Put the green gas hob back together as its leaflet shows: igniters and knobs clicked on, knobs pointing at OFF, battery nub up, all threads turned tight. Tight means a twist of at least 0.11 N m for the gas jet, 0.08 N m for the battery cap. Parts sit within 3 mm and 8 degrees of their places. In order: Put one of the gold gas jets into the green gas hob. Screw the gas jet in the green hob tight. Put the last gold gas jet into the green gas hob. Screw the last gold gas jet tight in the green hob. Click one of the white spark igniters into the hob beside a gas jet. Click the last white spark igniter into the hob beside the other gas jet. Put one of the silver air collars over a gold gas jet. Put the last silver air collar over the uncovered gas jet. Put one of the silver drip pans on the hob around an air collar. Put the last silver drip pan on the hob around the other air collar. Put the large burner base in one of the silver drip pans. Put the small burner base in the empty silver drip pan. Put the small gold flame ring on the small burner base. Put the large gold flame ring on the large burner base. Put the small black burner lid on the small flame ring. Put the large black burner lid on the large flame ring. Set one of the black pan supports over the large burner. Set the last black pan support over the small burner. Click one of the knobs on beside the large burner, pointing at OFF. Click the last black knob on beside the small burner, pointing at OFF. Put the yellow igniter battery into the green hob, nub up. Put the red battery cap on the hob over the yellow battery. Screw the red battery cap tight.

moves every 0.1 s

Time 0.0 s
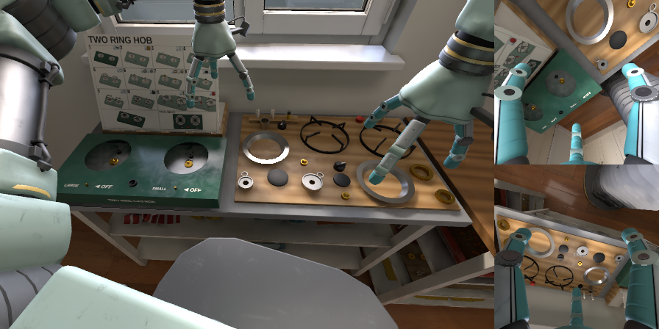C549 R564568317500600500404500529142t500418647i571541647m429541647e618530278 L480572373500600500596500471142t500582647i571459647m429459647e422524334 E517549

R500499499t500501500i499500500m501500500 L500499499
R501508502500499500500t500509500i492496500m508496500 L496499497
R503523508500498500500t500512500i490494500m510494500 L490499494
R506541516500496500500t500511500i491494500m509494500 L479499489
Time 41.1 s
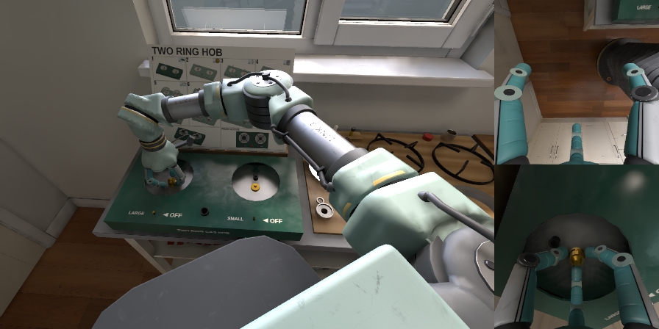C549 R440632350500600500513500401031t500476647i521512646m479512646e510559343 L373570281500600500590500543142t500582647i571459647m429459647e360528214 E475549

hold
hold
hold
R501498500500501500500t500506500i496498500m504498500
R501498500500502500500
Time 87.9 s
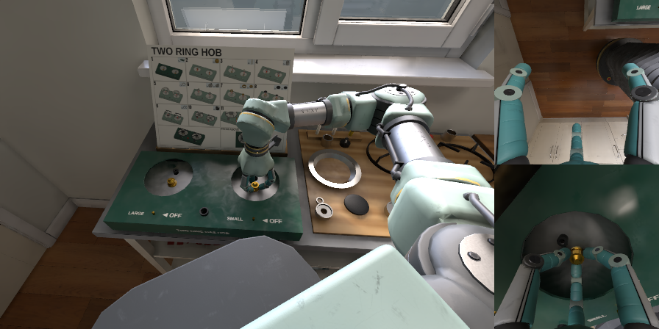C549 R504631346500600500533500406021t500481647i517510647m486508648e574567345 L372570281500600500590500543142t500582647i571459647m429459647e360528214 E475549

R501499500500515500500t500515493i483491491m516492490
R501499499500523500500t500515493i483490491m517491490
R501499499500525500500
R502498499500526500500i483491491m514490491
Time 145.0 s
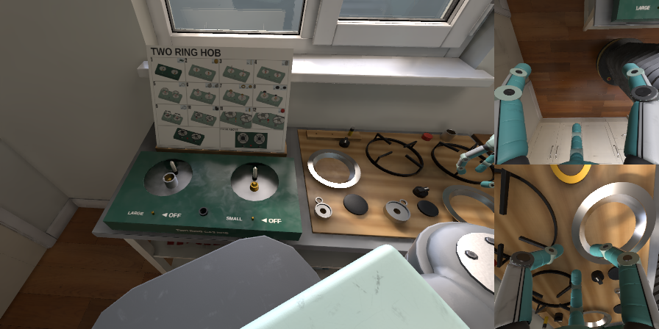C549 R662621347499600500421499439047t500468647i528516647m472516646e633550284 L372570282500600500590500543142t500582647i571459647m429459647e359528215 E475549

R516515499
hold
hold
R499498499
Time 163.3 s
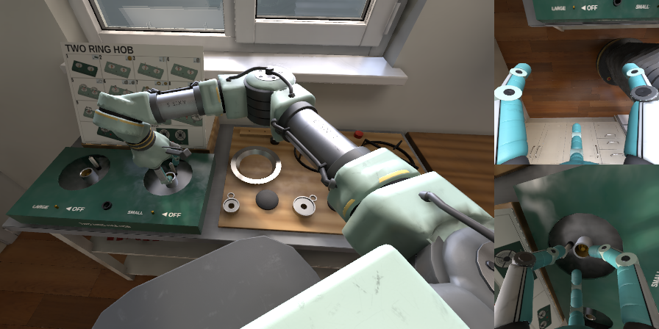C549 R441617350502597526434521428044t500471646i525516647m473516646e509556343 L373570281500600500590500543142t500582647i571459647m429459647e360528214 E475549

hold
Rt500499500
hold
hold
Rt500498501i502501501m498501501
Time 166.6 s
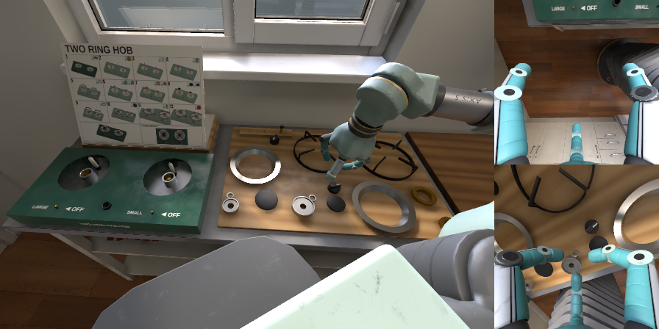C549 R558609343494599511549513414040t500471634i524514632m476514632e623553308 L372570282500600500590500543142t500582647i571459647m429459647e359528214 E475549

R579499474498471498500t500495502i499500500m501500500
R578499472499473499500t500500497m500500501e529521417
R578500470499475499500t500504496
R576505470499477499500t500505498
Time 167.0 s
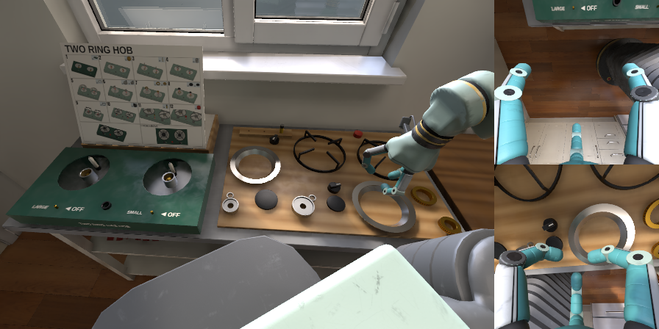C549 R586610333491599507575512434039t500470633i523513632m477513633e634560278 L372570282500600500590500543142t500582647i571459647m429459647e359528215 E475549

R574513470499478499500t500503499e507499432
R566524472500482499500e502500442
R553537477500487499500e499505458
R538543484500493499500t500501500e498509473
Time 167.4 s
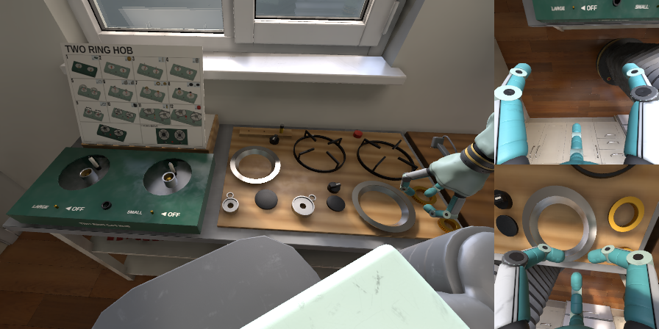C549 R609620324490599505586511451038t500472633i523514632m477513633e636561256 L372570282500600500590500543142t500582647i571459647m429459647e359528215 E475549

R522543491e498512488
R510532496e499510494
R502518498e499508500
Re500503499
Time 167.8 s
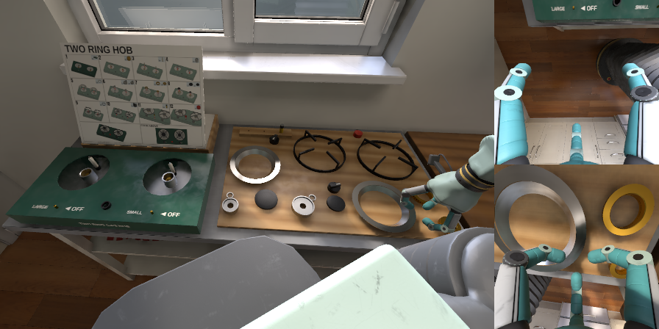C549 R613630322491599504587510452037t500473633i523514632m477513633e635564252 L372570282500600500590500543142t500582647i571459647m429459647e359528215 E475549

hold
hold
R500498499
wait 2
R499499499
hold
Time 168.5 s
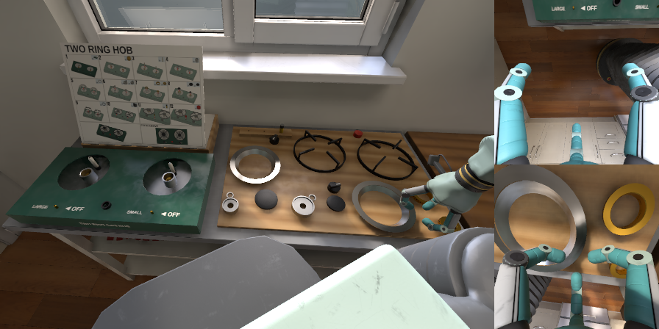C549 R613630322491599504587510452037t500473633i523514632m477513633e635564252 L372570282500600500590500543142t500582647i571459647m429459647e359528215 E475549

hold
hold
R499508500
R498518500
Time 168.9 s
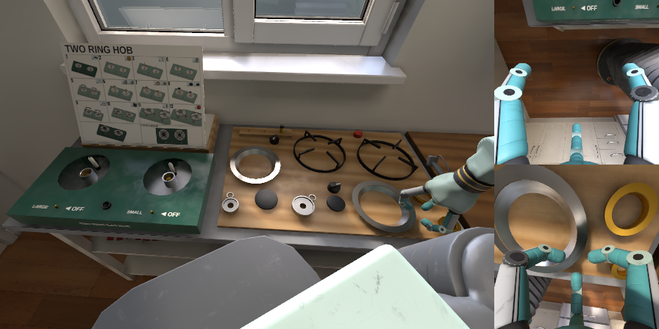C549 R612632322491599504587510452037t500473633i523514632m477513633e636564252 L372570282500600500590500543142t500582647i571459647m429459647e359528215 E475549

R498523500
R499521499
R500512499
R500505499
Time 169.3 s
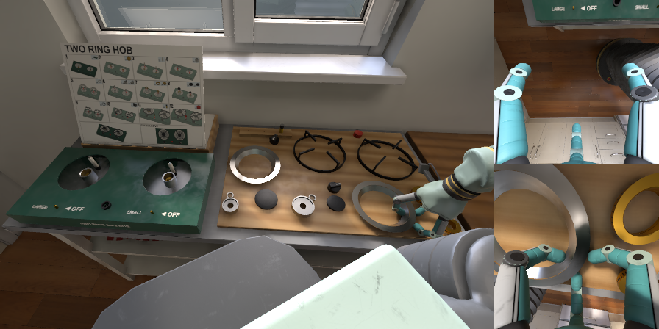C549 R612639323491599504587510452037t500473633i523514632m477513632e635567253 L372570282500600500590500543142t500582647i571459647m429459647e359528215 E475549

hold
Ri501500501
hold
Rt500504500i497498501m503498501
Rt500505500m504498501
Ri496497500m504498500
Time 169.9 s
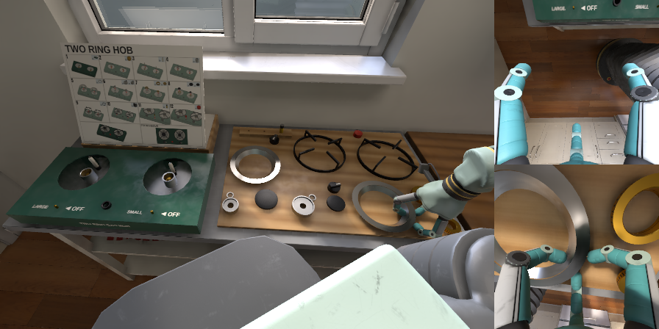C549 R612639323491600505587510452033t500476633i522513633m478512633e635567253 L372570282500600500590500543142t500582647i571459647m429459647e359528215 E475549

R500501499t500499500i496497500m505497500
Rt500498500i496497500m504497500
Ri496498500m504497500
Ri496498500m504498500
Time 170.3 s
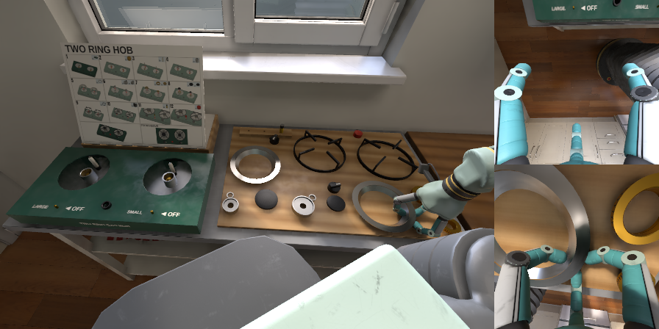C549 R612639323491599505587510452027t500475633i518510632m483510632e635567253 L372570282500600500590500543142t500582647i571459647m429459647e359528215 E475549

Ri496498500m504498500
Rt500501500i500501500m500501500
Rt500509496i491495494m509495494
Rt500516491i482490486m518490486
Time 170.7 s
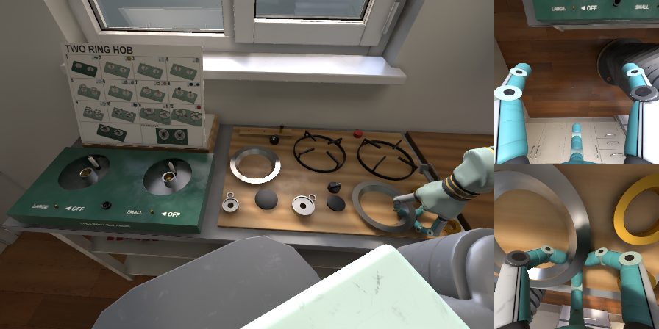C549 R612639323491599505587510452018t500479631i513508630m488508630e635567253 L372570282500600500590500543142t500582647i571459647m429459647e359528215 E475549

Rt500519488i479487481m521487481
Rt500512494i486491489m514491489e499505500
R501499499502500502500t500510497i487493492m513493492
R501499499504500505500t500511497i486493491m514493491
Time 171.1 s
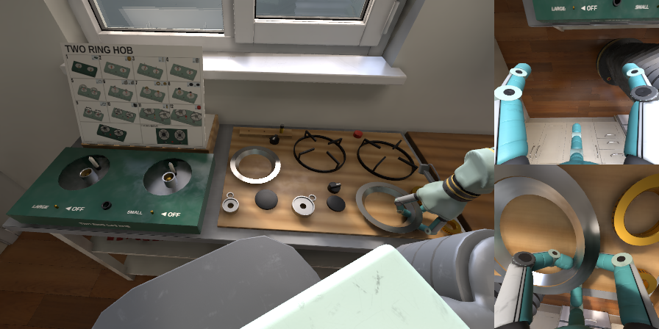C549 R612639323489599506587512452002t500487627i506503627m494503628e635568252 L372570282500600500590500543142t500582647i571459647m429459647e359528215 E475549

R501499499505500507500t500512495i484491488m516491487
R501499499504500508500t500513494i482490485m518490484
R500499499504500508500t500514493i481490483m519490482
R500499499504500507500t500515492i480490481m521490480
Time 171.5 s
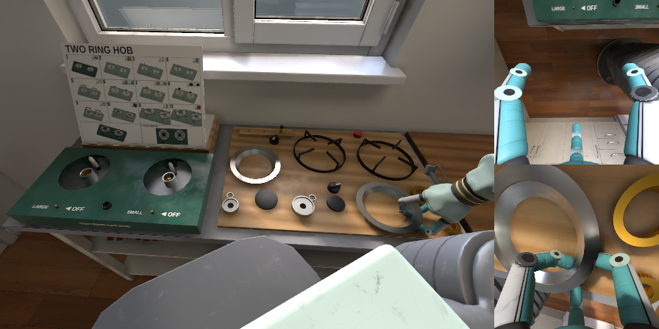C549 R611639323479597512585524453000t500489629i506503629m494502629e634572248 L372570282500600500590500543142t500582647i571459647m429459647e359528215 E475549

R500498499t500515491i479490480m522489479
Rt500515490i479489479m522489478
Rt500515490i478489478
Rm523489477
Rm523489476
Rt500515490i477489477
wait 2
Ri477489476m524489475
R501500499
hold
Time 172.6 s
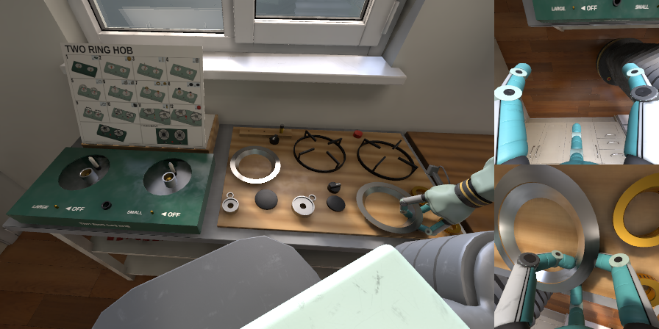C549 R611639323477596513585527454000t500490630i505503630m494503630e633573246 L372570282500600500590500543142t500582647i571459647m429459647e359528215 E475549

hold
hold
R500498498502500504500
R500497498504500508500t500515490m524489474
R501496499506500511500i476489475
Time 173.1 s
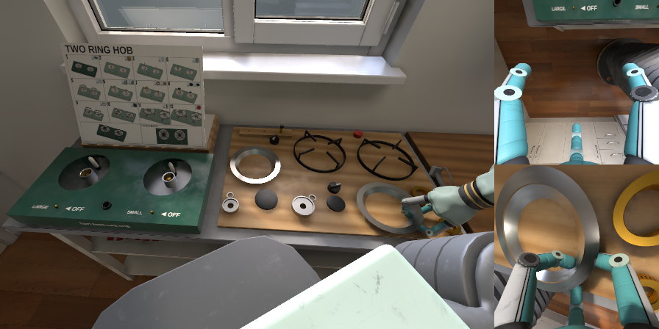C549 R611639323471594516583533455000t500490630i505503630m495503630e633574244 L372570282500600500590500543142t500582647i571459647m429459647e359528215 E475549

R501494500507500512500m525489474
R501492499507500512500t500516488i478488478m522488478
R500491499507500512500t500516487m523488477e494513489
R500490499507500512500e494513491
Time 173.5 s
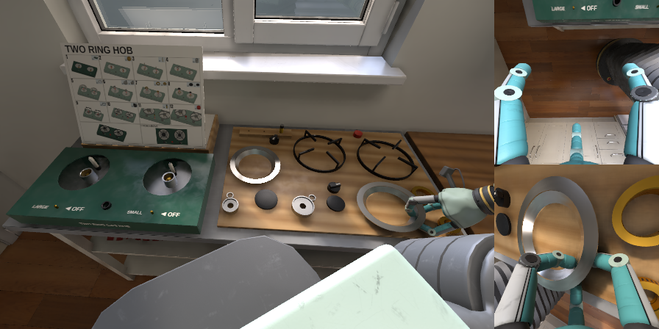C549 R611636323457587524577549458000t500491631i505503631m495502631e631578240 L372570282500600500590500543142t500582647i571459647m429459647e359528215 E475549

R500489499507500512500i478488477m523488477e494513492
R501488499507500512500e495510493
R500488499506500511500e495511495
R500491499504500508500e497507497
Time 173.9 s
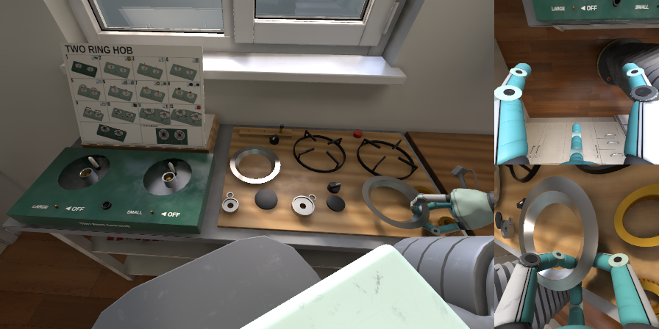C549 R611632323445578530568563463000t500491631i505502631m495502631e629582237 L372570282500600500590500543142t500582647i571459647m429459647e359528215 E475549

hold
hold
hold
R495483501
R487469504
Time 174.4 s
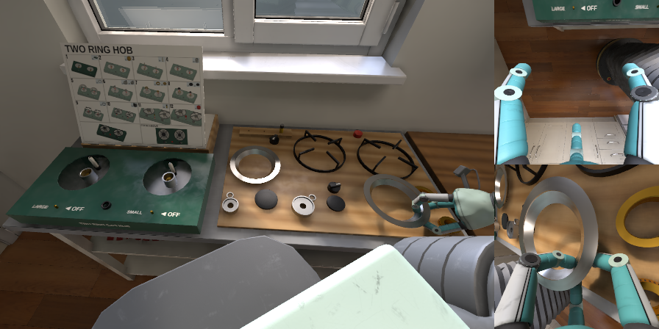C549 R610630323444577531567564463000t500491631i505502631m495502631e629582236 L372570282500600500590500543142t500582647i571459647m429459647e359528215 E475549

R467464513500499500500
R448471521500498500500e504503521
R434482528500497500500e504511533
R429489530500497500500e503513542
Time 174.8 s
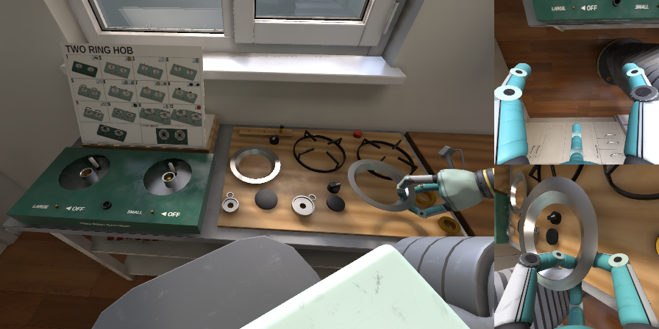C549 R595620330443577530568564464000t500491631i505502631m495502631e630582243 L372570282500600500590500543142t500582647i571459647m429459647e359528216 E475549

R427495529500496499500e504508549
R426496528501495499500e502506556
R425498525501495499500e501500561
R425498524500495500500e498495568
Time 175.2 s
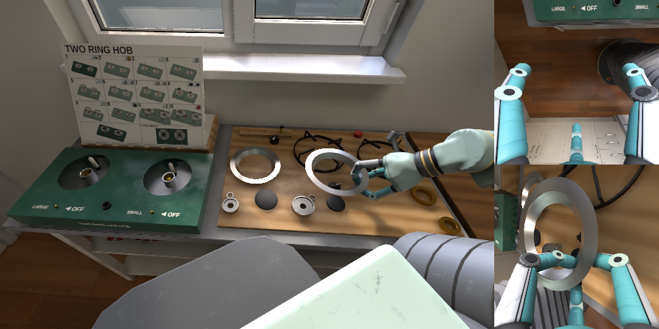C549 R568619340443578526571563468000t500491631i505502631m495502631e631584262 L372570282500600500590500543142t500582647i571459647m429459647e359528215 E475549

R424498521500495500500e498476574
R424498519500495499500e496449584
R425498516501495499500e487425592
R426499513501495499500
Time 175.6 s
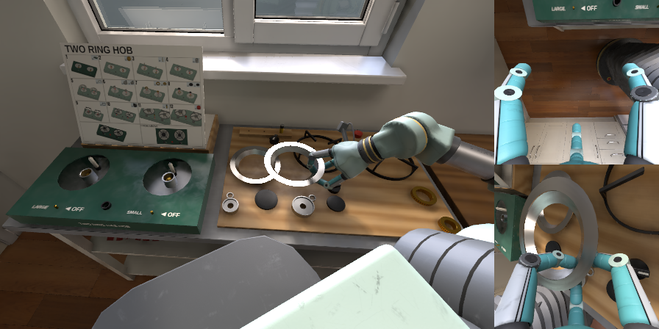C549 R541619348443579523574561472000t500491631i505502631m495502631e630568291 L372570282500600500590500543142t500582647i571459647m429459647e359528215 E475549

R424499509500495500500e455431594 Le500500501
R422499506500494501500e443455586
R418500503500494501500e436480578
R415500501500494501500
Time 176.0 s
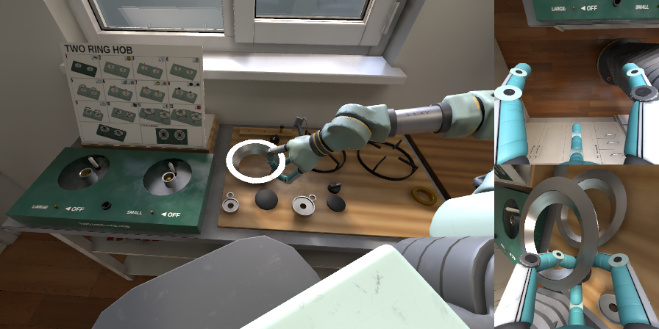C549 R514619350442580518576561478000t500491631i505502631m495502631e612549322 L372570282500600500590500543142t500582647i571459647m429459647e359528215 E475549

R418499499500495501500
R420498497500496501500
R421498495501496501500e422499544
R422498494501497500500
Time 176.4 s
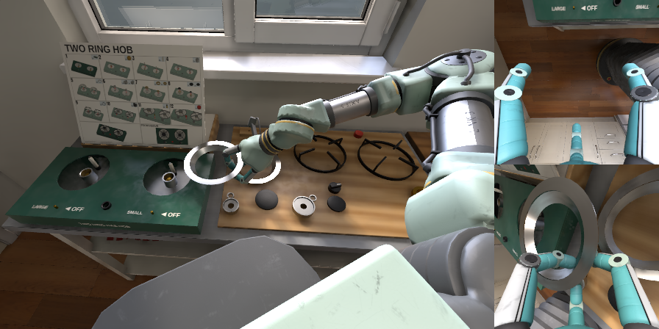C549 R485619349441580515577561482000t500491631i505502631m495502631e586548341 L372570281500600500590500543142t500582647i571459647m429459647e360528214 E475549

R426498493501497500500
R433499493
R446499494500499501500e444504512
R459498495
